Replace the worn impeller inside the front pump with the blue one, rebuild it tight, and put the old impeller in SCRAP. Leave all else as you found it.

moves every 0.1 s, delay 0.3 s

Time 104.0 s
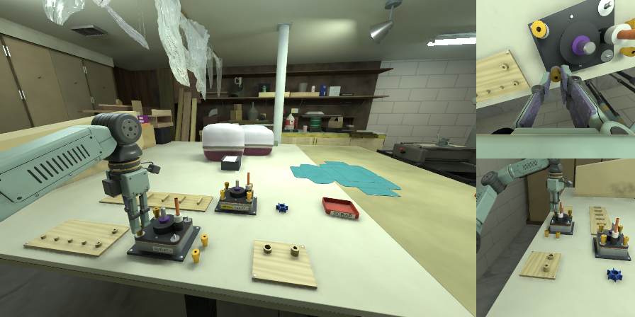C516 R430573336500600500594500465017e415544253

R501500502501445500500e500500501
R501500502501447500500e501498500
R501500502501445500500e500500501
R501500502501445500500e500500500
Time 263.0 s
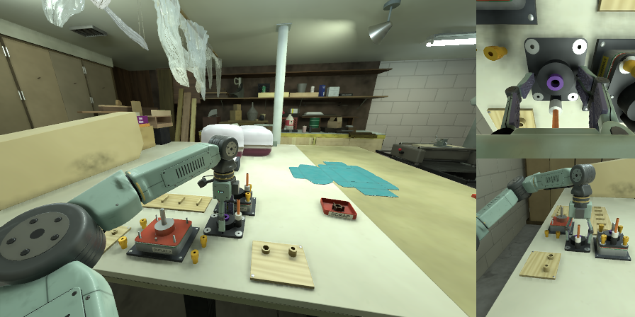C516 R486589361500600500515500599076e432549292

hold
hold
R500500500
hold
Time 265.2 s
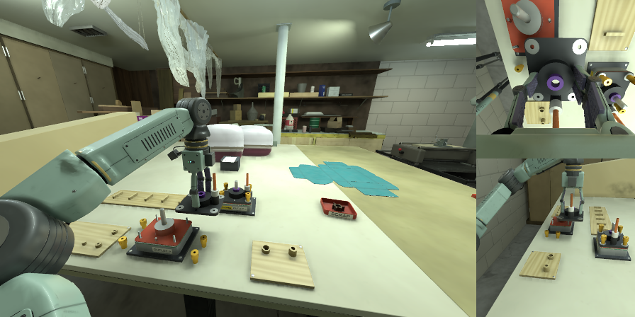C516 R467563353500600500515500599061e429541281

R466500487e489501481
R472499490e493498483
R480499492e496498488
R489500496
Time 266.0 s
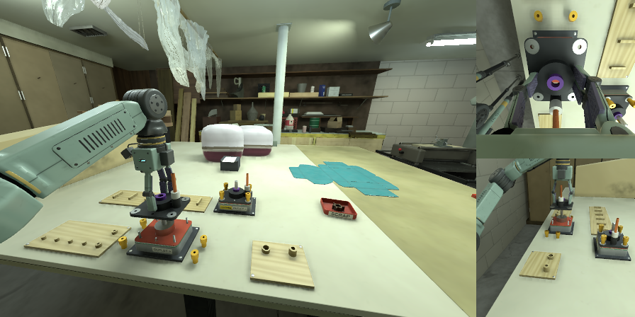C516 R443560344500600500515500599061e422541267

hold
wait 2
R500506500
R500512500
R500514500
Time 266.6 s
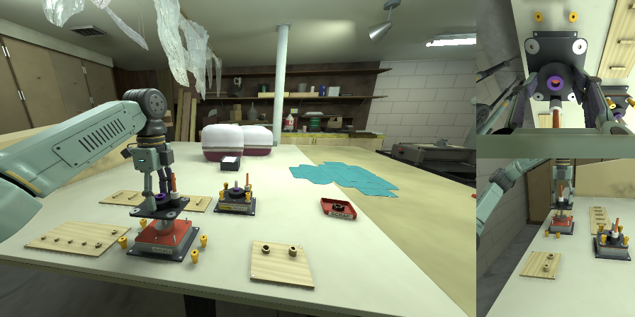C516 R443560344500600500515500599061e422541267

R500512500
R500509500500499500500
R500507500
R500506500
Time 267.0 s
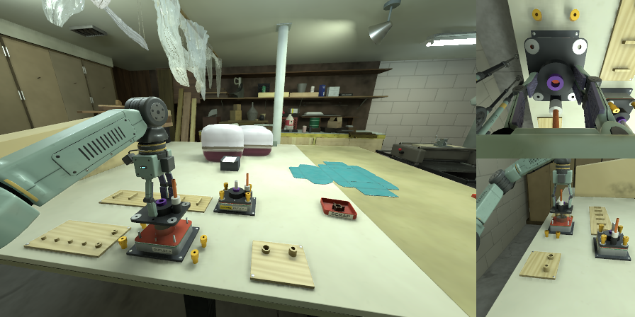C516 R443565344500600500515500599061e420543266

R500506500
R500508500
R500509500
R500509500
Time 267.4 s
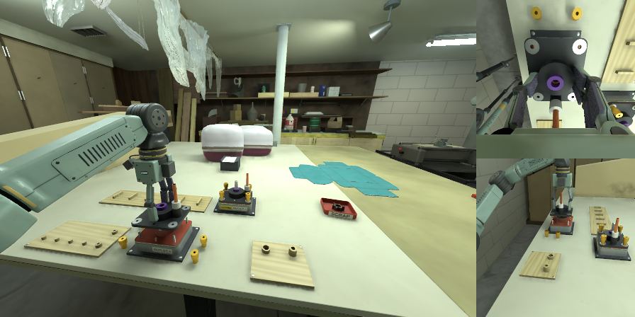C516 R443567344500600500514500599061e419544266

R500508500
R500505500
hold
hold
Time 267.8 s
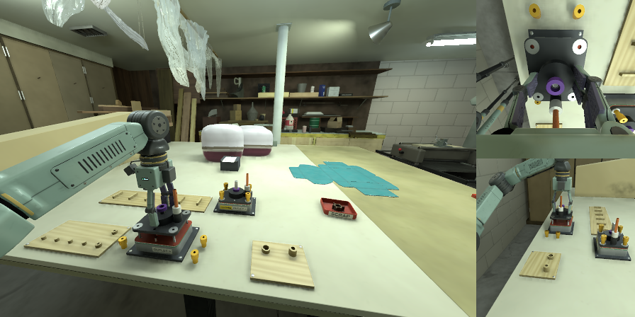C516 R443572344500600500514500599061e417546265

R501499500
hold
hold
R500500500
R501501500500501500500
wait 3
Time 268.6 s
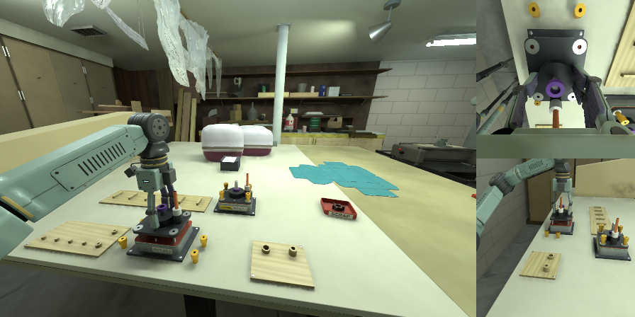C516 R443573344500600500514500599061e417546265

R501501500
R501503500
R501505500
R501505500
R501505500
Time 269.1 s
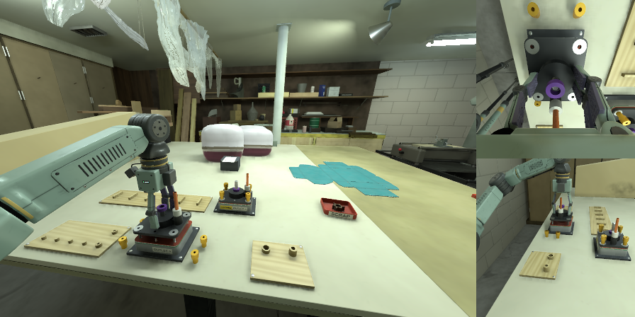C516 R443573344499600500514500599061e417546265

R501505500
R501506500
R501506500
R501506500
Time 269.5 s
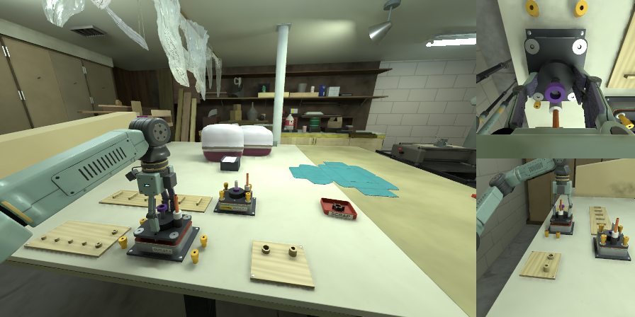C516 R443576344499600500514500599061e416547264

R501506500
R501505500
R501505500
R501506500
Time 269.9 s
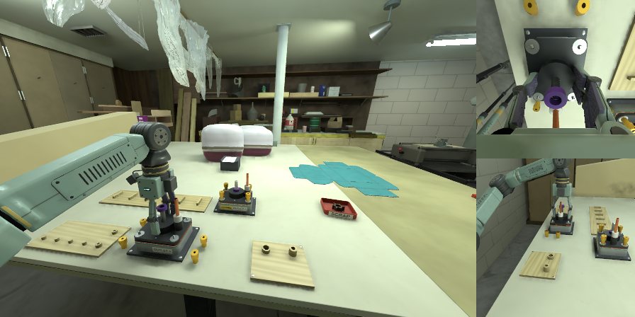C516 R443578344499600500514500599061e415548264

hold
R500500501
R500500500
hold
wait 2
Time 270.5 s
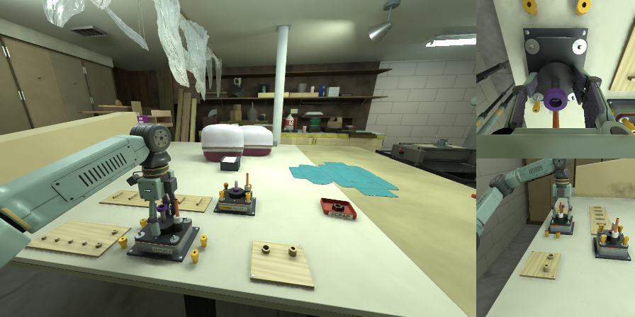C516 R443579344499600500515500599061e415549264

hold
R501501500500500500510
R501501500500500499508
R500500500
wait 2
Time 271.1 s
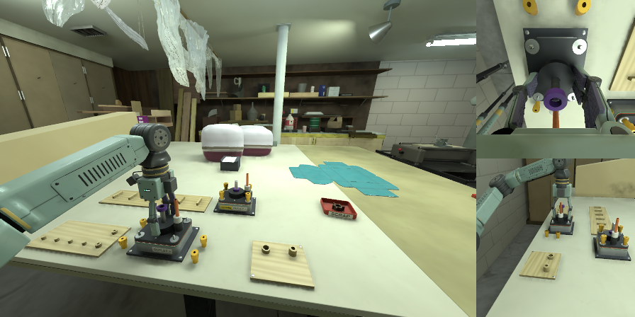C516 R443579344499600501515500599063e415549264

hold
R500492500
R500482500500500500468
R500475500
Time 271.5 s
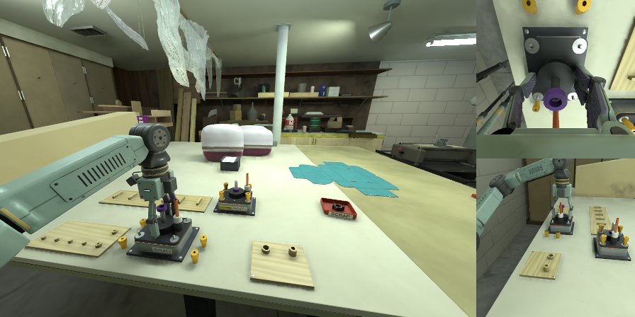C516 R443579344500600500514500599069e415549264

R500472500
R500475500
R500481500
R500489500
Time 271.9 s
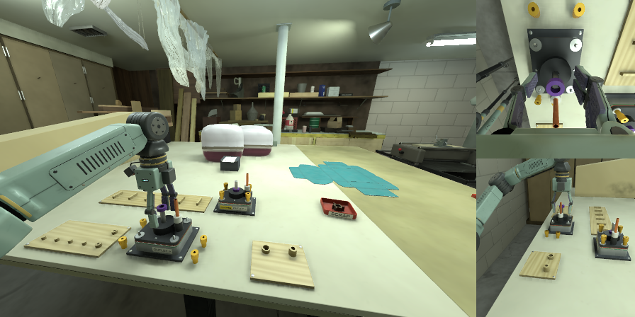C516 R443570344500600500514500599061e417546264

hold
hold
hold
hold
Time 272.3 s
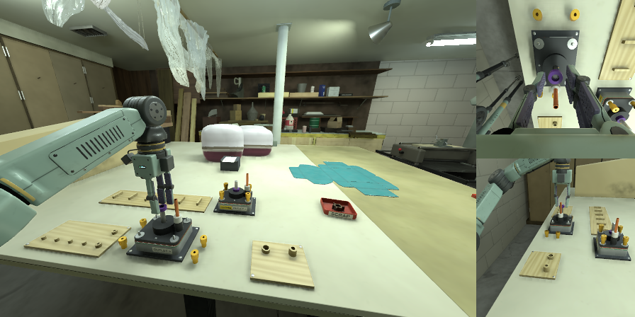C516 R443563344500600501514499599037e420542266

hold
hold
R500500500500500500480
hold
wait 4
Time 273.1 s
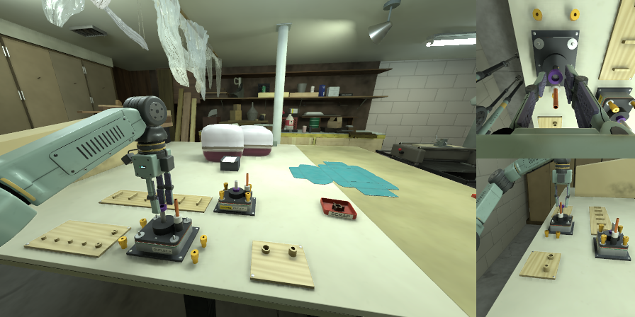C516 R443563344500600500514500599029e420542266

hold
R500500500500500500490
hold
hold
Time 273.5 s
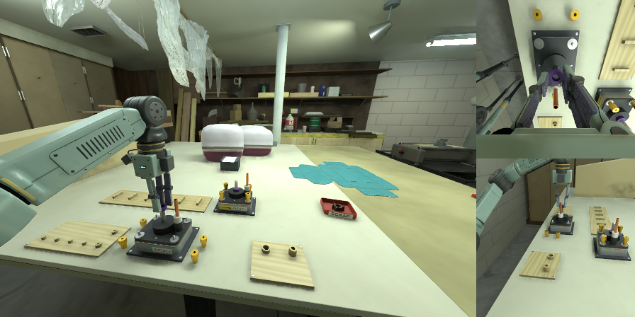C516 R443563344500600500514500599024e420542266

hold
hold
R500504500
R500507500
R500511500499500500500
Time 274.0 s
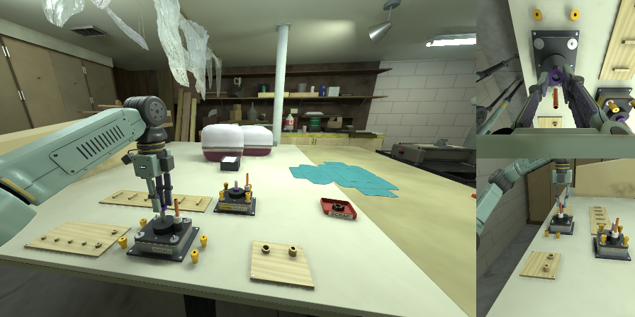C516 R443563344500600500514500599024e420542266

R500511501
R500511501
R500511500
R500511500
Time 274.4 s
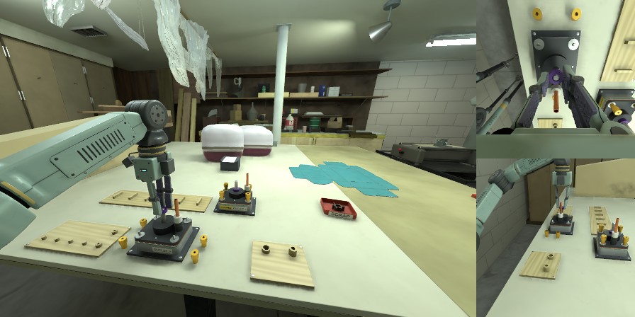C516 R443566344500600500514500599024e420543266

R500511500
R500511500500500500500
R500510501
hold
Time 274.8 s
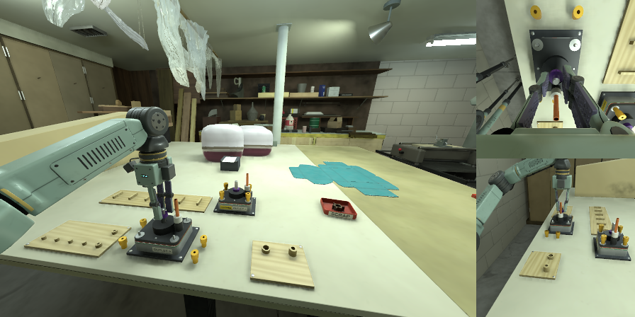C516 R443570344500600500515500599024e418544265

hold
hold
R501503500
R500505500
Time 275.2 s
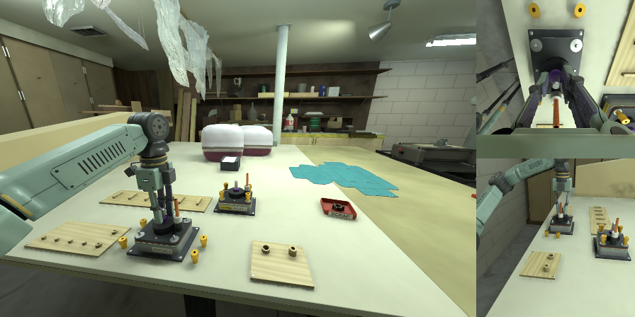C516 R443572344500600500515500599024e417545265

R500507500
R500507501
R500507501
R500507500
R500508500
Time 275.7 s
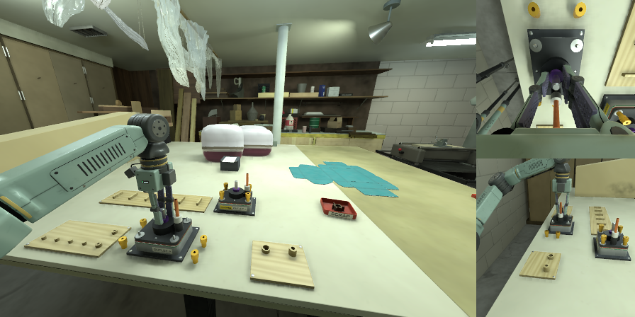C516 R443573344500600500515500599024e417546264

hold
hold
R500504501499500500510
R500501501499500500508
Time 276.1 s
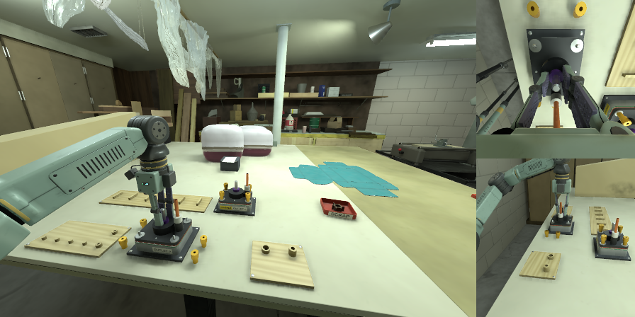C516 R443574344500600501515499599024e416546264

hold
hold
hold
R500500500
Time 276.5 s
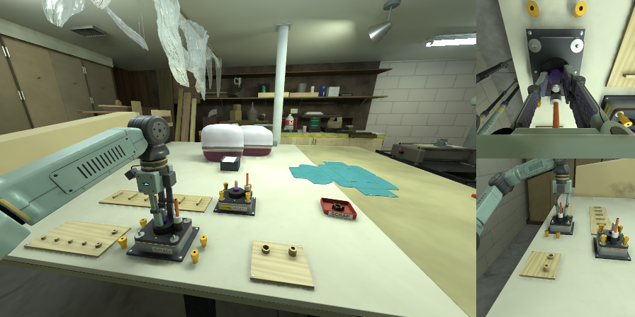C516 R443574344500600500515500599030e417546264

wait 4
R500491500
R500482500
R501476500
R502474500500501500497
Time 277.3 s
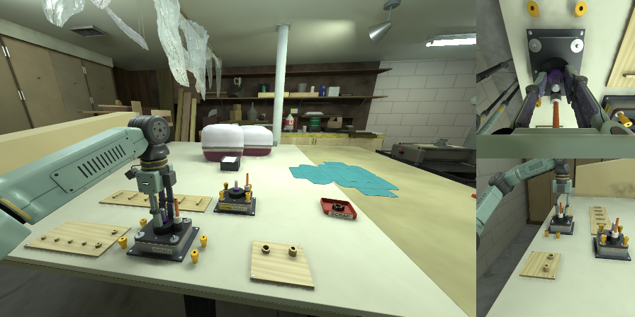C516 R443574344500600500515500599032e417546264

R507481499500506500500
R515492497500512500500e502501506
R526502496500522500500e498507509
R535508495500532500500
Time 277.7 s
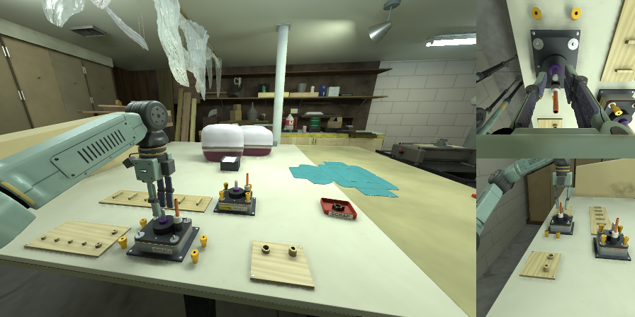C516 R443565344500600500515500599031e420542266

R539513494500537500500
R538518494500539500500
R534525494499537500500
R528530495499532500500
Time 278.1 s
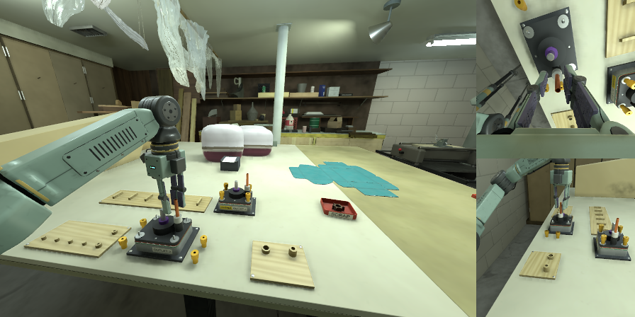C516 R454564342500600500546500589029e420544269

R519526497500525499500
R511518498500517499500e497511505
R505509499500508499500e499502500
hold
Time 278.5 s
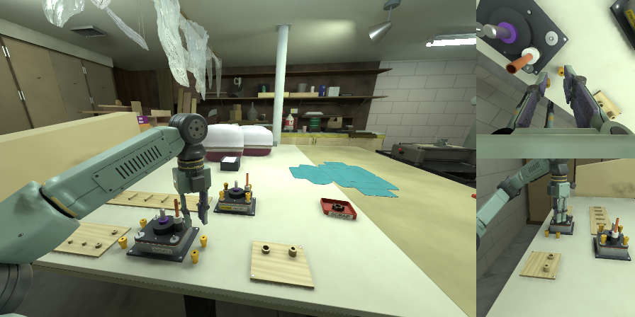C516 R469575340499600500586501551029e418552276

hold
hold
hold
hold
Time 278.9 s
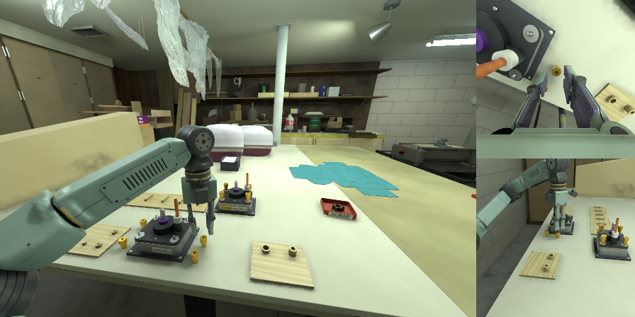C516 R472580339500600500593500537029e417554276

hold
R500508500
R501515501
R500516501
R500513500
R500508500
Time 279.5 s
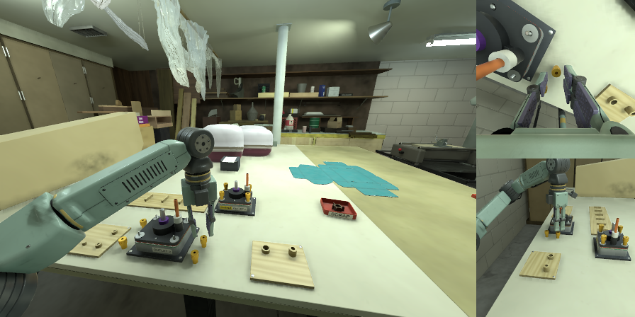C516 R472582339500600500593500537029e417555276

hold
hold
R500499500500500500484
hold
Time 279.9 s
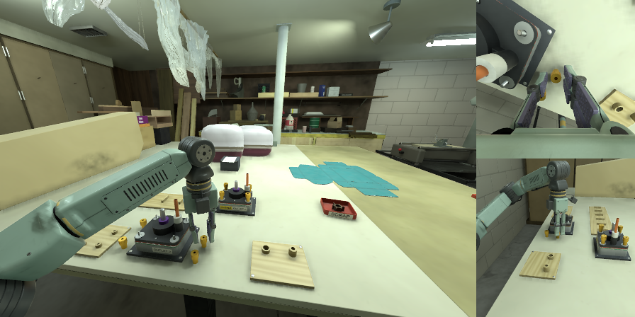C516 R472587340500600500593500537029e416557276

R500500500
hold
hold
hold
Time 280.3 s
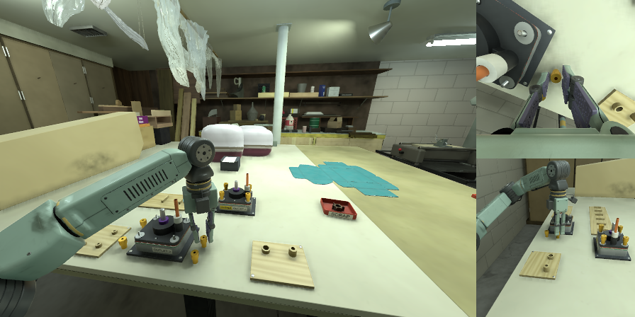C516 R472586340500600500593500537020e416557276

R500500500500500500494
hold
hold
hold
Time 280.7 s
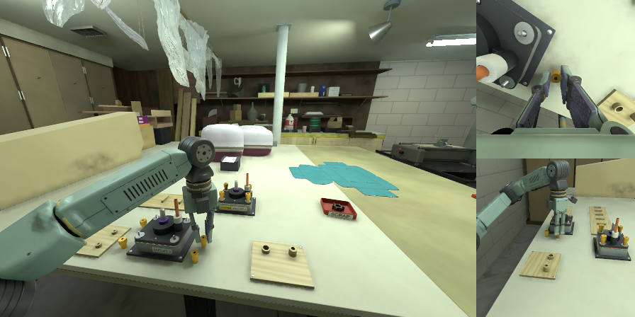C516 R472586340500600500593500537018e416557276

hold
R500491500
R500480500
R500472500
R500468500
R498470502500497500500
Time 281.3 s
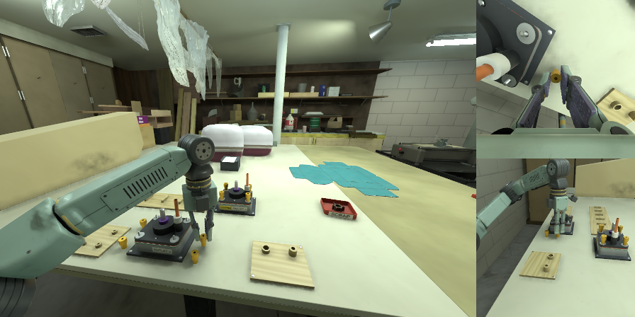C516 R472584339500600500593500537017e416557276

R495476504500492500500
R494486505499482500500
R493494505499472501500
R491498507500463501500e505487492
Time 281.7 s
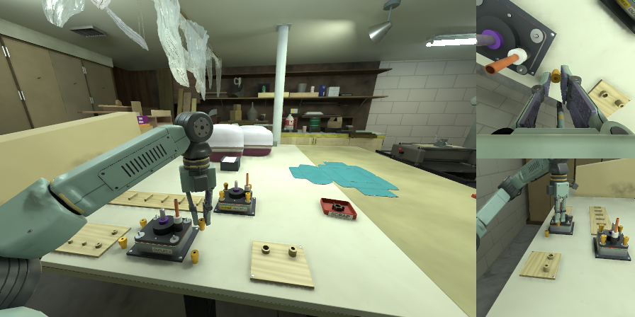C516 R471571340500600500591500541017e420550277

R489499509501459500500
R487500510501456500500e503493495
R486500511500452500500e502497499
R487501511500452500500e501500503
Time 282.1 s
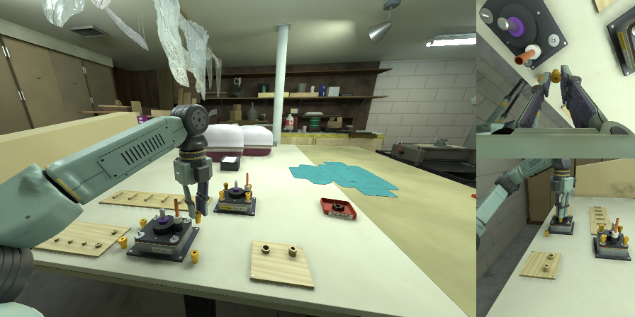C516 R468568343500600499564501577017e423544274

R487501510500454501500e501500503
R488501509500455501500e503495499
R490500509501458500500e505492497
R492501506501469500500e503495498
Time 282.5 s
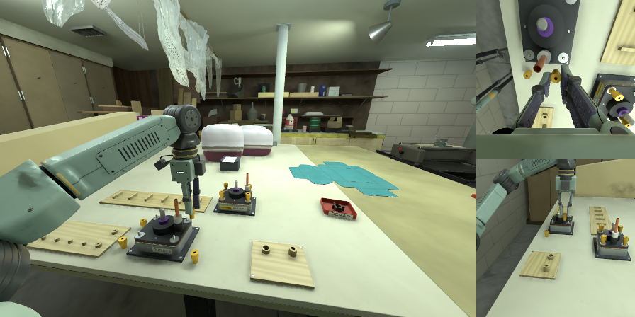C516 R462568348500600500498500600017e424542273

R494502504500482500500
R496505503500491500500
R498507502
R499505500
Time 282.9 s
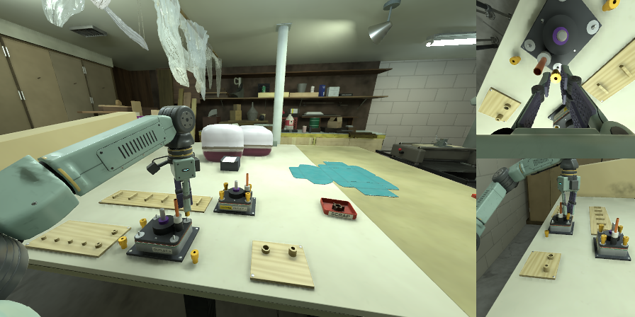C516 R458569351500600500447500585017e425540273

hold
hold
hold
R500501500
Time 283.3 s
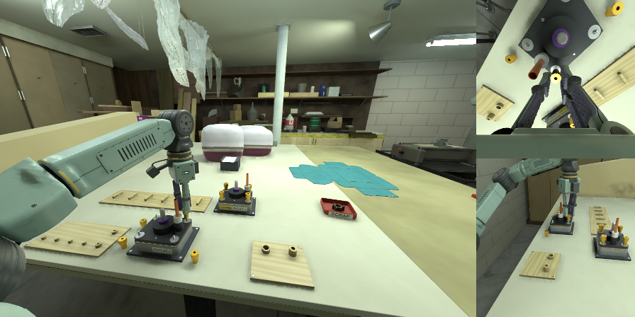C516 R457571351500600500442500582017e425540273

R500503500
R500504500
R500504500
R500504500
R500504500
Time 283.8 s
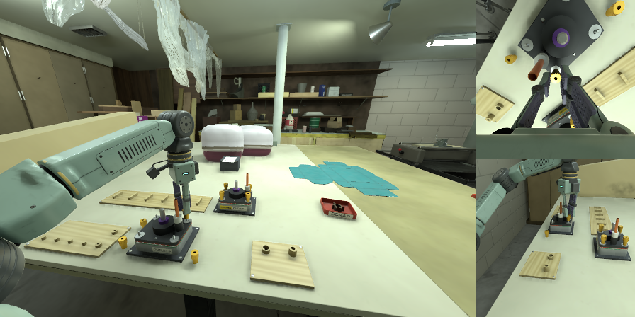C516 R457572351500600500443500582017e424540273

R500503500
hold
R500502500
hold
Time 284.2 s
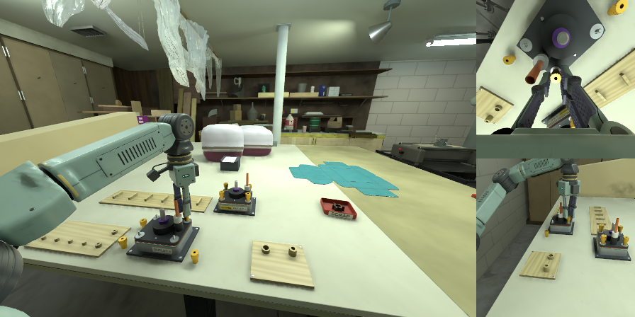C516 R457573352500600500443500582018e424541273

hold
R500502500500523500500e495511506
R500502500500546500500
R500502500500553500500
R500502500500554500500
R500502500500554500500
R500502500500555500500
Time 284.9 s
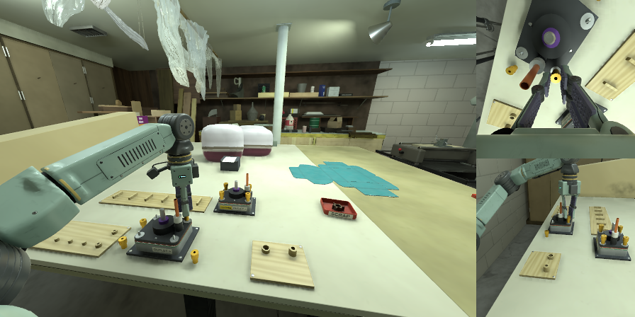C516 R457573351500600500473500596017e422545275

R500502500499556500500
R500502500499555500500e498508504
R500502500500555499500e499502500
R499502499500555500500e499500499
